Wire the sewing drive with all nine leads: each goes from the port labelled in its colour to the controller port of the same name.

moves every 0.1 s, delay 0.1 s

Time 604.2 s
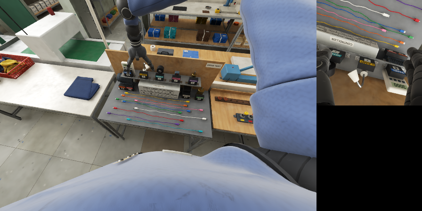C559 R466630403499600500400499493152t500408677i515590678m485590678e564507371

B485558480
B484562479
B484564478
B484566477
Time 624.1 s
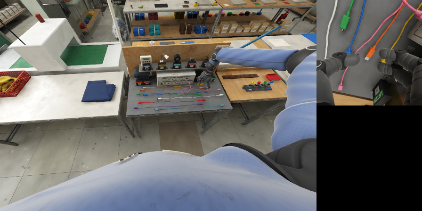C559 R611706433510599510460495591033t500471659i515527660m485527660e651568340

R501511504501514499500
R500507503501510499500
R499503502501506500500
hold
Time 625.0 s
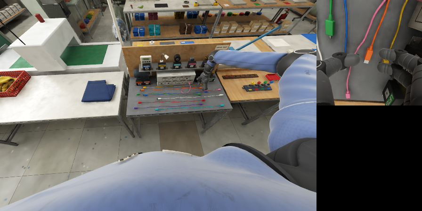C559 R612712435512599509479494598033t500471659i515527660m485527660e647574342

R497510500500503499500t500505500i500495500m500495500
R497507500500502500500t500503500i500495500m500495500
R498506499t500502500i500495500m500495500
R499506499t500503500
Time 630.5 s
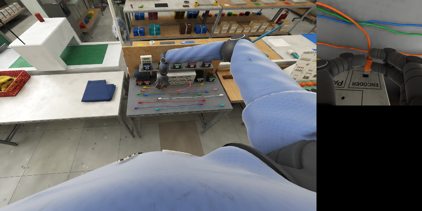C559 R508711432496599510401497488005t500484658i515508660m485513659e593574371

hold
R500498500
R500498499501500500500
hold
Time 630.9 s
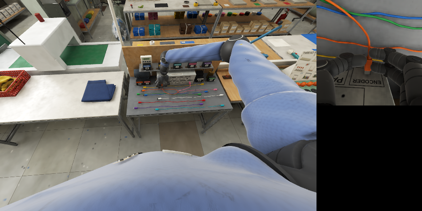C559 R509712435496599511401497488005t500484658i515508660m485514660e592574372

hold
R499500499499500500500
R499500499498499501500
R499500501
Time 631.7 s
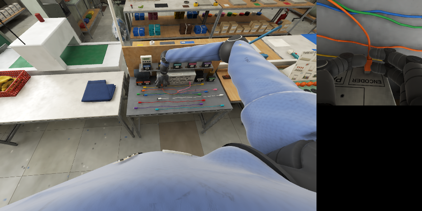C559 R508712436495599509401496487005t500484658i515508660m485513659e591575372

hold
hold
R499499506t500518489i500486492m500485493
R499498509t500521486i500483490m500482491
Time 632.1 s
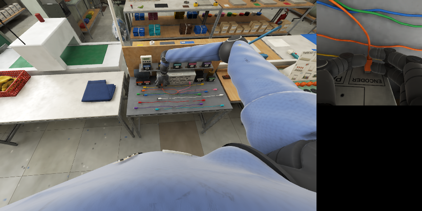C559 R508713437495599509401496487005t500484658i515508660m485513659e590575372

R499498510i500482489
R499499511t500522485m500482490
R499499508
hold
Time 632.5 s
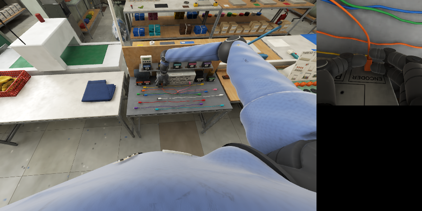C559 R508712439495599509401496487004t500484659i515508659m485513659e589576373

hold
R500499503
R500499500
R500499500t500516490i500490493m500488493
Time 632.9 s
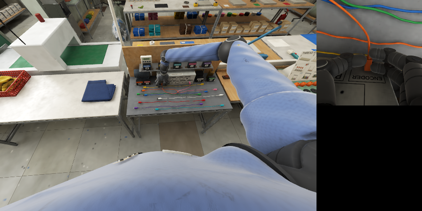C559 R508712438495599509401496487004t500484659i515508659m485513659e589576373

Rt500503496i500504498m500500498
Rt500494500i500513501m500509501
Rt500492500i500515501m500510501
R499498499t500491502m500509502
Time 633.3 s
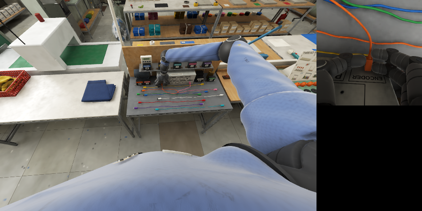C559 R508712438495599509401496487013t500481658i515515659m485517659e590575372

Rt500496501i500505501m500504501
Rt500499500i500501500m500501500
Rm500499500
Rt500501500
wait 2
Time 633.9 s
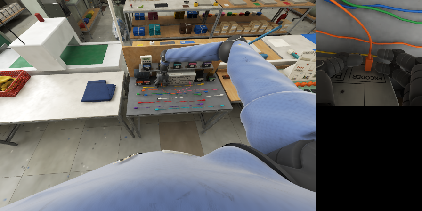C559 R508712438495599509401496487025t500476659i515523660m485523660e590575372

R499488495500499500500t500496500i500504500m500504500e503492500
R499479491500497500500e506485501
R495478488500491500500
R490483484500486499500
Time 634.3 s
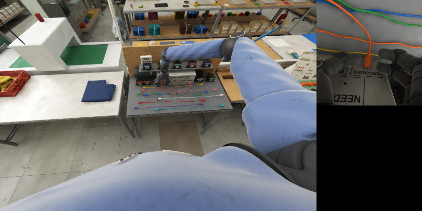C559 R508707435494599509402496483031t500472659i515526660m485526660e592571372

R485486486500484499500
R481490487500483499500
R479491488500482499500
R478491488500482500500
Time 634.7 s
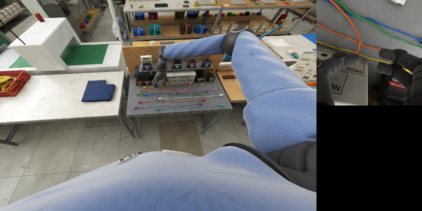C559 R501702430493599508409497459032t500472659i515527660m485526660e591566373

R477493489500482500500
R477494490501482499500e483493504
R477495491501482499500e479491505
R477496491501483500500
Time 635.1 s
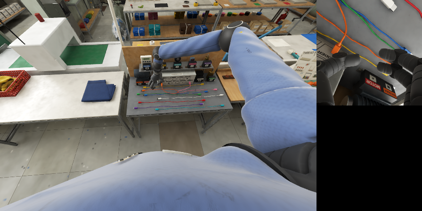C559 R491699425492599507424498435032t500472659i515527660m485526660e585562375

R476497491500483500500
R476498491500483499500
R476497493501483500500
R476498493501482500500
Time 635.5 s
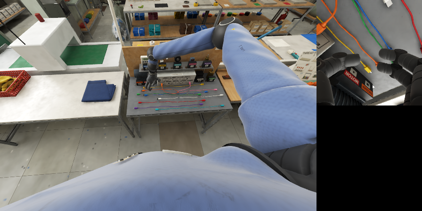C559 R481699422491599505444499417032t500472659i515527660m485526660e576560377

R476499493501482500500
R475501493501483500500
R475502493501483500500
R476502493501482500500e474498502
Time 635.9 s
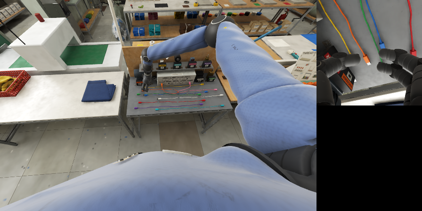C559 R471699419489599504468500405032t500472659i515527660m485526660e568558378

R476503494501482500500e474498501
R476505494501483500500e472501501
R477507494501483500500
R478508495501482500500
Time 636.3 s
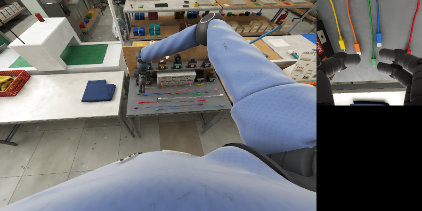C559 R460701417489599502495502400032t500472659i515527660m485526660e556556378

R480512495500483500500
R483514497501484501500
R488514498501486501500
R494511499501489500500
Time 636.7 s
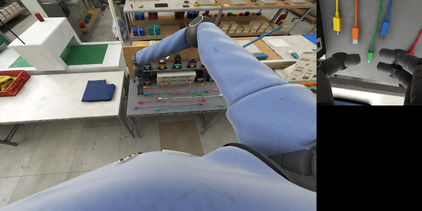C559 R453707416488599500521502402032t500472659i515527660m485526660e546559378

R496506498
hold
R500499499500500500500
hold
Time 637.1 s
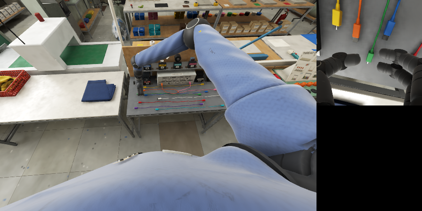C559 R451710415488599499528503404032t500472659i515527660m485526660e543560377

R499500499t500506500i500496500m500495500
R497506497500501500500t500507500i500495500
R496512496i500495500m500495500
R496513496500501500500t500503500i500495500m500495500
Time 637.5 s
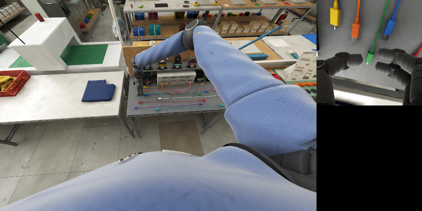C559 R451712415488599499528502404023t500477659i515523660m485523660e543561377

R497511496t500502500i500495500
R498508497501501500500t500499500i500499500m500499500
R499506499t500502498i500497499m500497498
R499505499t500501500i500499500m500499500
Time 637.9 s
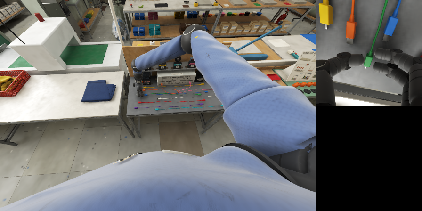C559 R450717414488599499526503404018t500479659i515519660m485519660e541566376

R499505499t500502499i500497499m500497499
R499503499t500506497i500495498m500495498
Rt500500501i500500501m500501500
Rt500502501i500498501m500497501
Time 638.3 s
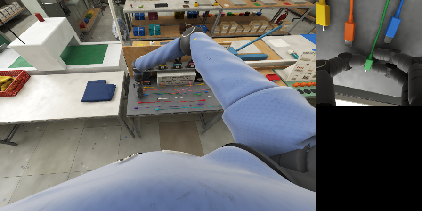C559 R450719414488599500526503404010t500483657i515516659m485515659e540568376

Rt500498501i500497501m500501501
Ri500496501m500501501
Rt500498500i500496500
Ri500496500
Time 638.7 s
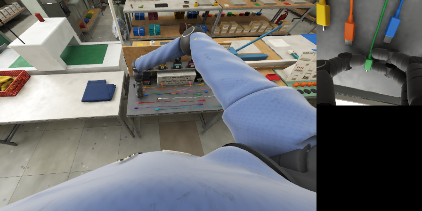C559 R450719414488599500526503404011t500481658i515513660m485516660e540568376

Ri500496501
Ri500496501
Rt500501500i500501500m500499499
Rt500507498i500497498m500495498
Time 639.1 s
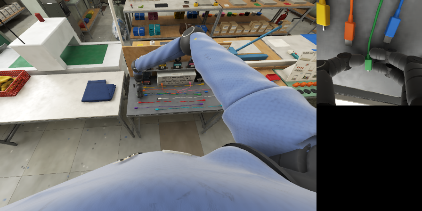C559 R450719414488599500526503404010t500480658i515509660m485517660e540568376

Rt500513494i500493495m500490495
Rt500515492i500489494m500488494
Rt500514492m500488494
hold
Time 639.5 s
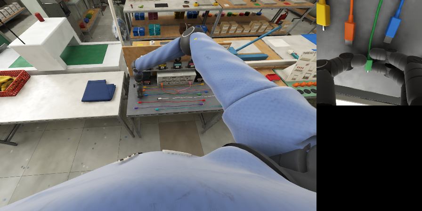C559 R450719414488599500526503404006t500484658i515509659m485515659e540568376

Ri500489494
hold
R500497499
R501488499500502500500
R504476499500504500500e507486503
R514469499500509500500e519479504
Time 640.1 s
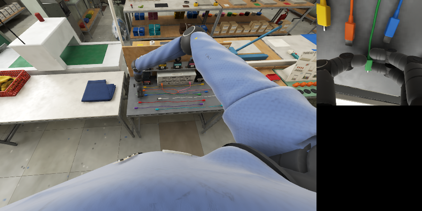C559 R450717414487599500525503403006t500484658i515509659m485515659e542566376

R524467500499515500500e530481504
R533471499499518499500e538486502
R540475500499519499500
R543481499499519500500
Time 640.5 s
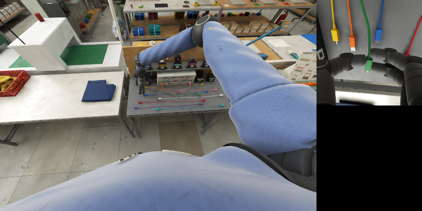C559 R460704414488599502505503400005t500484658i515509659m485515659e555557378

R544485499499519500500
R545488499499518499500e541496496
R546491500499518499500e539497495
R546493500499519499500e540500493
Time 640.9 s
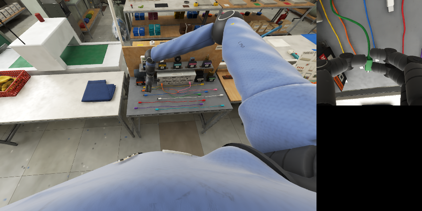C559 R480698415489599505476502403005t500484658i515509659m485515659e576554377

R546494500500519500500e542500491
R546495501500519500500
R547498501499519499500
R546499501499518499500
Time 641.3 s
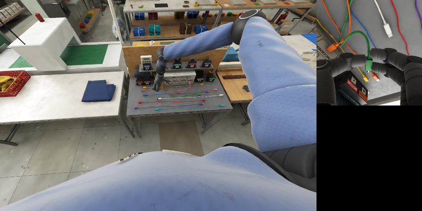C559 R501695416491599508449502414005t500484658i515509659m485515659e595553373

R546500503499519500500e534503488
R546501504500519500500
R546502505500518500500
R546504505499518500500
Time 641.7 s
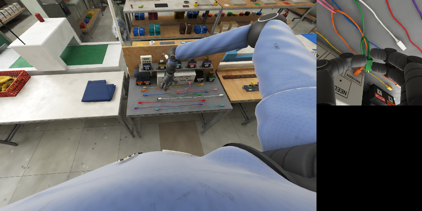C559 R522696417493599509426501432005t500484658i515509659m485515659e611554367

R545505507499519499500e524506488
R544507509500519499500e522507488
R542509512500519500500e519510489
R542512515500519500500e516512490
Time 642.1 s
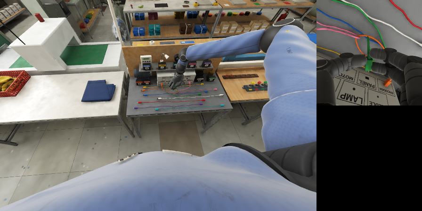C559 R542699421496599509410500456005t500484658i515509659m485515659e623556361

R539515517500518500500e509515494
R533518522500517500500
R526519526500514500500
R515517526501509499500
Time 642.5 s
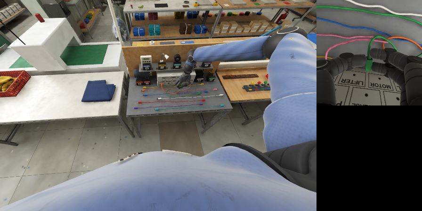C559 R560706430498600509401499483005t500484658i515509659m485515659e628562358

R505511522
R500504512
R499499503501500500500
hold
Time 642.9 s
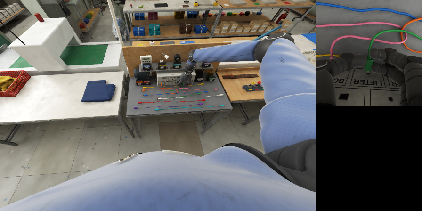C559 R565712439499600509400500491005t500484658i515509659m485515659e624567359

hold
R499499500
R498499501499500499500
R498499502
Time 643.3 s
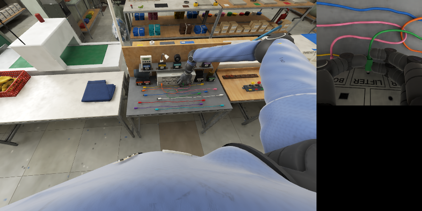C559 R564712439499600510400500491005t500484658i515509659m485515659e624567360

R498498503
R499498503
R499498503
hold
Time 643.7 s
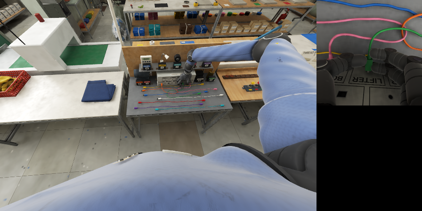C559 R564712440500600508400500491005t500484658i515509659m485515659e622567361

hold
hold
R499498503t500519488i500484491m500484491
R499498506t500520487i500483490m500483490
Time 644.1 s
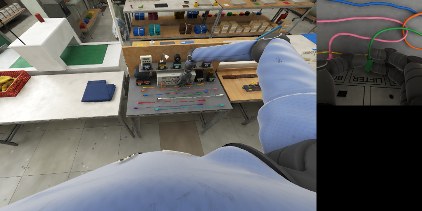C559 R564713441500600509400500491005t500484658i515509659m485514659e622567361

R498498507m500482491
R498498507t500521487
hold
hold
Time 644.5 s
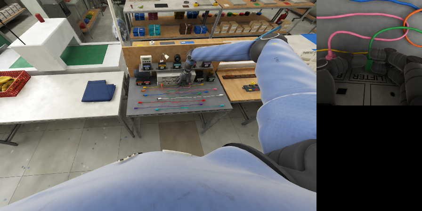C559 R564713443500600508400500491005t500484658i515509659m485514659e620568362

R499498501
R499499499m500482490
Rt500514491i500490494m500488493
Rt500502498i500503499m500499498
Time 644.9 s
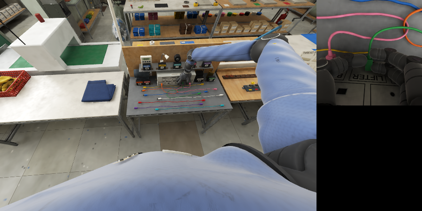C559 R564713443500600509400500491005t500484658i515509659m485514660e621568361

Rt500493501i500512501m500507500
Rt500491502i500514501m500508501
Rt500491502i500512502m500508501
Rt500496500i500505501m500506501
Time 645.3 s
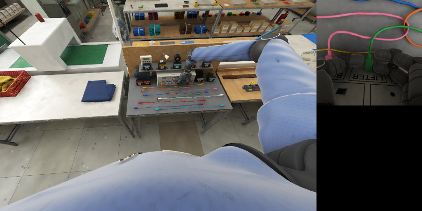C559 R564713443500600509400500491020t500477659i515521660m485520660e621568361

Rt500500499i500501500m500505500
Ri500499500m500503500
Rm500501500
Rm500498500
Rm500497500
